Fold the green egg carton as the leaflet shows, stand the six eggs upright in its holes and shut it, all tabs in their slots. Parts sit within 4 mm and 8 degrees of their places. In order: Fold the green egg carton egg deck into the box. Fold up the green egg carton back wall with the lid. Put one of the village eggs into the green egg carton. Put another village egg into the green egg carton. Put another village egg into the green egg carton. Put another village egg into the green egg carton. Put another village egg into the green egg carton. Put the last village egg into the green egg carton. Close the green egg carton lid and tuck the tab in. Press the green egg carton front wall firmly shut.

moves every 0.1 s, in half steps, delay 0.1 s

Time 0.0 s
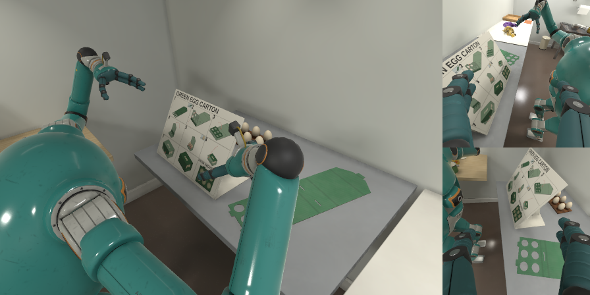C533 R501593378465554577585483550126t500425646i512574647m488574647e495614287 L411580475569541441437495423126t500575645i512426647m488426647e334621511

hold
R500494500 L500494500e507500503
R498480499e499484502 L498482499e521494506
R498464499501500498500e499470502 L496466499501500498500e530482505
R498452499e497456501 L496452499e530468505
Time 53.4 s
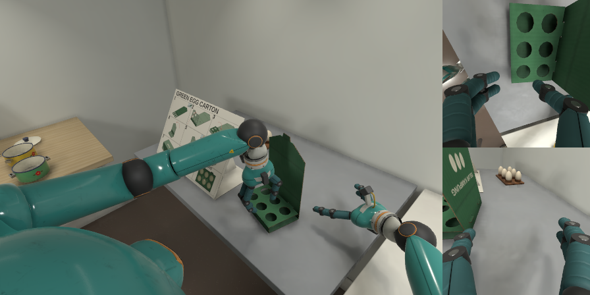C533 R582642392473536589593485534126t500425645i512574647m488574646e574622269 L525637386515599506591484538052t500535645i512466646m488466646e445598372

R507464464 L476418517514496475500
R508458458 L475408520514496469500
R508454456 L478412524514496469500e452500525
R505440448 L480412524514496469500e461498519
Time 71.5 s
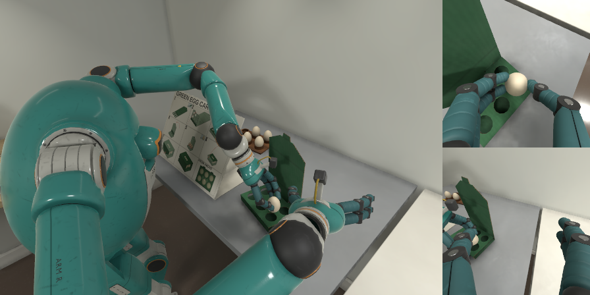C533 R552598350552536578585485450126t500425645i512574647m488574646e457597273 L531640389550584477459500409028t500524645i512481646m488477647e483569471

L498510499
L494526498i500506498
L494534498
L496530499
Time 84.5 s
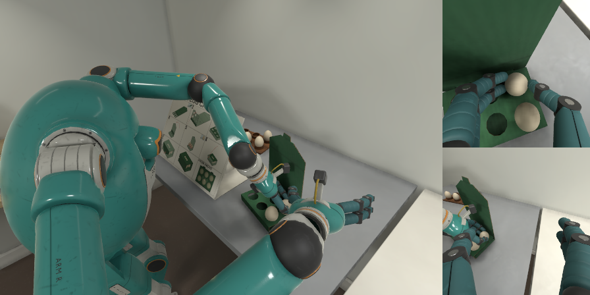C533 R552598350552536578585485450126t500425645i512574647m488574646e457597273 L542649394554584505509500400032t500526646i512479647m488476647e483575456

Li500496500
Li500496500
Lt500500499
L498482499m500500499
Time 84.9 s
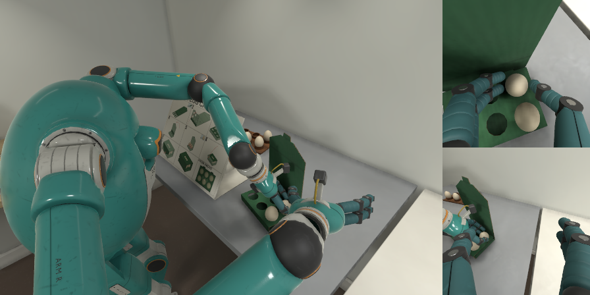C533 R552598350552536578585485450126t500425645i512574647m488574646e457597273 L542649394554584505509500400038t500529646i512474647m488473647e483574456

L493452502i500499500
L485426507500498500500t500500501
L471414515502496501500
L462412526502494501500
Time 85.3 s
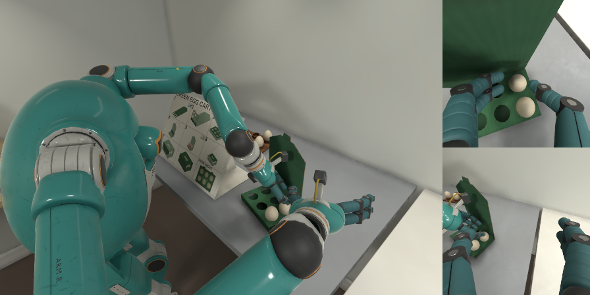C533 R552598350552536578585485450126t500425645i512574647m488574646e457597273 L540640395554584505509500400038t500528645i512473647m488473646e483568459

L457414533501492503500e494432538
L455416539503492503500
L458418544503492503500
L466418549503492503500
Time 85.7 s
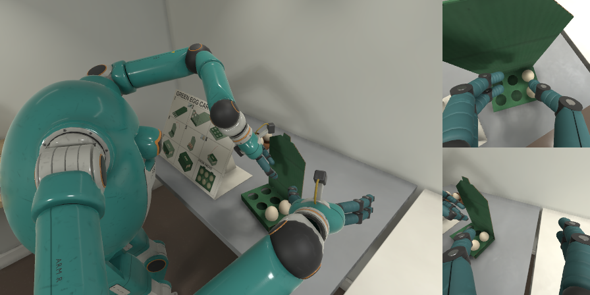C533 R552598350552536578585485450126t500425645i512574647m488574646e457597274 L530618403553584509515502401038t500528646i512473647m488473646e482554467

L479418556504494506500
L497424563505496508500
L515432572505498508500
L529448580504500506500
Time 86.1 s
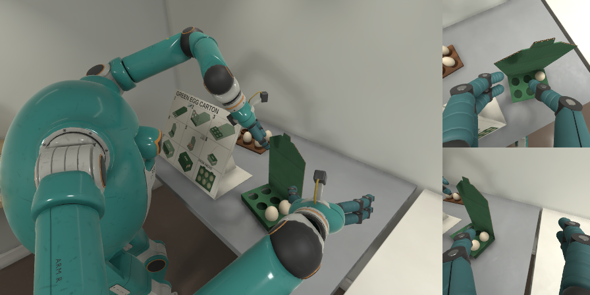C533 R552598350552536578585485450126t500425645i512574647m488574646e457597273 L527601416550586514518505402038t500528646i512473647m488473646e477543478

L538468585500500504500
L538490592499496502500
L532508596496494499500
L527524598495492496500
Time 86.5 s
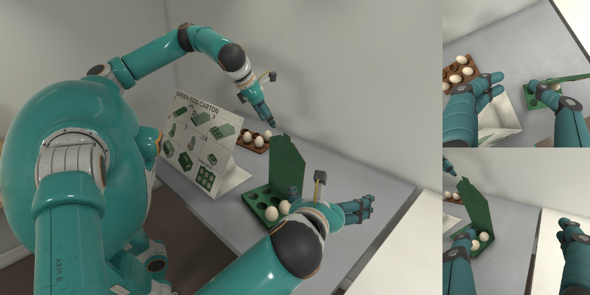C533 R552598350552536578585485450126t500425645i512574647m488574646e457597273 L535596435547587515520506402038t500528646i512473647m488473646e473541491

L521534596496490494500
L516540594498492495500
L516544594497492497500
L514546591497492497500
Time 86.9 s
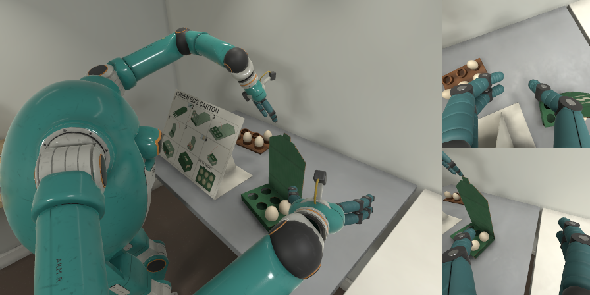C533 R552598350552536578585485450126t500425645i512574647m488574646e457597273 L540603457549586515526502403038t500528646i512473647m488473646e467547506

L513548590499492497500e470522544
L511550590501492498500
L511548590501492498500
L509552589501492498500
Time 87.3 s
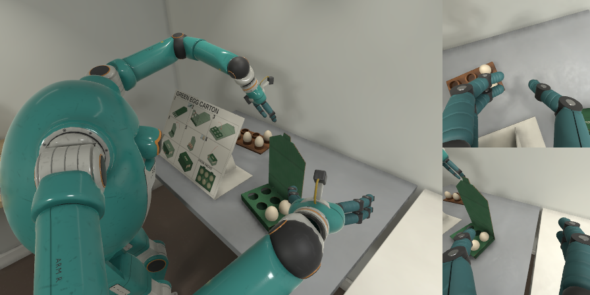C533 R552598350552536578585485450126t500425645i512574647m488574646e457597273 L543614477550585517532501405038t500528646i512473647m488473646e460552516

L509552589501492498500
L510554587501492498500
L508556585501490498500
L508560569501492498500
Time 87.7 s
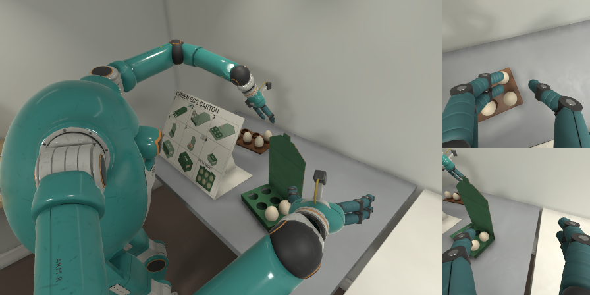C533 R552598350552536578585485450126t500425645i512574647m488574646e457597273 L545626496549584521538500407038t500528646i512473647m488473646e455559523

L506564545501494498500
L502552522e502520501
L500524506
L500502500
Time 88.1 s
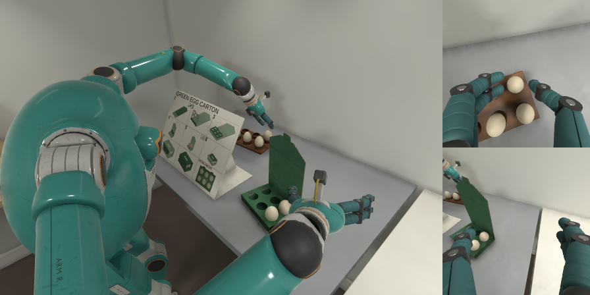C533 R552598350552536578585485450126t500425645i512574647m488574646e457597273 L546638505549584523541500409038t500528646i512473647m488473646e454565525

hold
hold
hold
L501522503t500504499i500496500m500496500
L501542503t500507499i500493500m500493500
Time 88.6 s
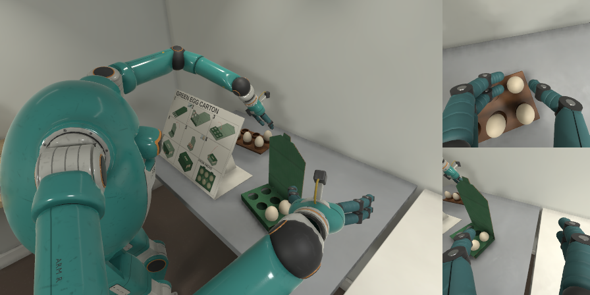C533 R552598350552536578585485450126t500425645i512574647m488574646e457597273 L546638505549584523541500409038t500528646i512473647m488473646e454565525

L502544501
L503536499t500504500
L500532500
L499530502
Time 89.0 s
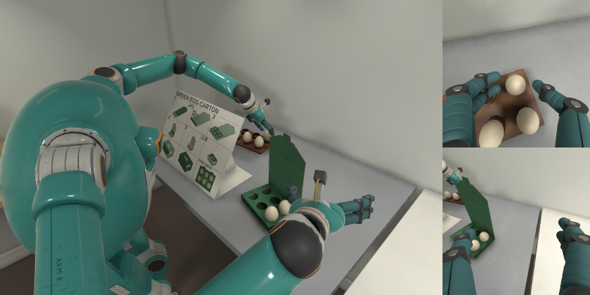C533 R552598350552536578585485450126t500425645i512574647m488574646e457597273 L546646505549584523541500409051t500535645i512467647m488467646e455570524

L500516500
hold
L500500500
hold
Lt500496500i500504500m500504500
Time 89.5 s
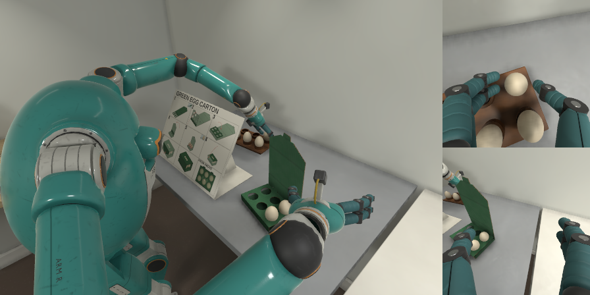C533 R552598350552536578585485450126t500425645i512574647m488574646e457597273 L546650505549584523541500409052t500535645i512466647m488466646e456572523

Lt500495500i500505500m500505500
Li500505500
Lt500495500i500505500m500505500
Lt500495500i500505500m500505500
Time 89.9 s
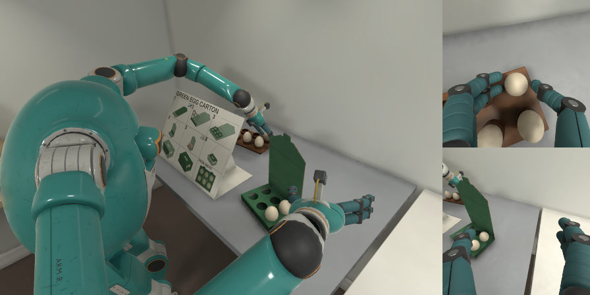C533 R552598350552536578585485450126t500425645i512574647m488574646e457597273 L546650505549584523541500409043t500531645i512471647m488470646e456572523

Lt500495500i500505500m500505500
Lt500495500i500505500m500505500
Lt500495500i500505500m500505500
Lt500501500i500505500m500505500
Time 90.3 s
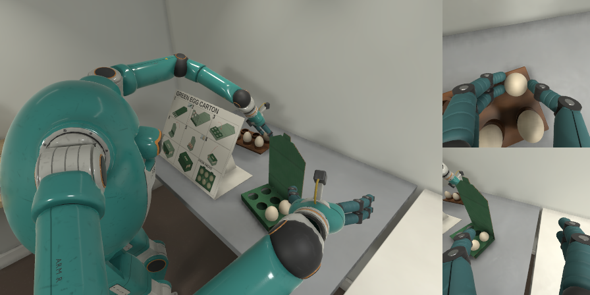C533 R552598350552536578585485450126t500425645i512574647m488574646e457597273 L546650505549584522541500409032t500525645i512476647m488476647e456572523

Lt500501500i500505500m500499500
Li500505500m500499500
Lt500499500i500501500m500501500
Lt500494499i500503499m500505499
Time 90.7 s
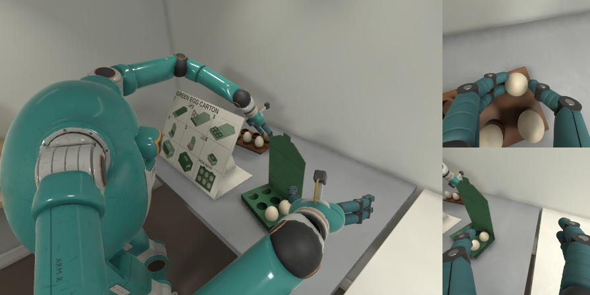C533 R552598350552536578585485450126t500425645i512574647m488574646e457597273 L546650505549584523541500409032t500527646i512480647m488476647e456572524

Lt500492498i500504498m500507498
L501494498t500493498m500505499
L500466496t500493497i500505498m500506498
L498434489500504500500t500492497i500506498m500507498
